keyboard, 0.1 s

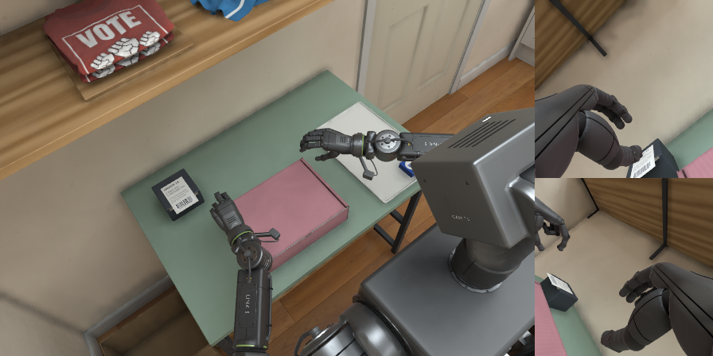R 29 864 664, -72 67 20, -67 -74 6, 48, tips 13 9 105, 17 70 105, 4 70 105, -11 70 103, -23 72 92. L -210 896 532, -39 65 65, 34 76 -56, 30, tips 12 -18 104, 20 -60 105, 6 -61 105, -8 -34 55, -18 -33 50. Base. Camera 1875, -9 82 56, 99 11 0

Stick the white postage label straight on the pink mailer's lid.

R> a3 r4 k1 q6 L> a21 f2 w8 k1 q1
